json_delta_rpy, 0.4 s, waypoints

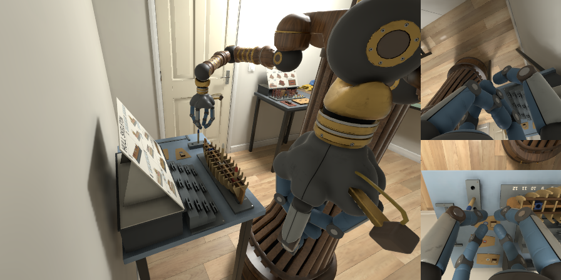R 443 -404 174, 0 1 -100, 70 71 1, 24, tips 0 -22 179, 22 0 179, 0 22 179, -22 0 179. L 581 410 357, -1 0 -100, 94 35 -1, 6, tips 0 19 170, -25 0 113, -1 -7 177, 15 0 151. Base. Camera 812 544 645, -36 -80 -49, -92 39 4

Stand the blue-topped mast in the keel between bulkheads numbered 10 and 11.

{"right": {"position": {"x": 0.1, "y": -56.5, "z": -26.0}, "rotation": {"roll": -0.9, "pitch": 0.0, "yaw": 0.1}, "grip": 0.13, "thumb": {"thumb_x": 0.0, "thumb_y": -0.5, "thumb_z": 0.0}, "index": {"index_x": 0.1, "index_y": 0.0, "index_z": 0.0}, "middle": {"middle_x": 0.0, "middle_y": 0.8, "middle_z": 0.0}, "ring": {"ring_x": -0.9, "ring_y": 0.0, "ring_z": 0.1}}, "left": {"rotation": {"roll": 0.0, "pitch": 0.0, "yaw": 0.6}, "thumb": {"thumb_x": 0.0, "thumb_y": -0.8, "thumb_z": -3.5}, "index": {"index_x": -1.1, "index_y": -0.1, "index_z": 0.5}, "middle": {"middle_x": 0.1, "middle_y": -0.7, "middle_z": -0.7}, "ring": {"ring_x": 3.4, "ring_y": 0.0, "ring_z": -2.8}}, "base": {"forward": 0.0, "left": -0.2, "turn_left": -0.1}}
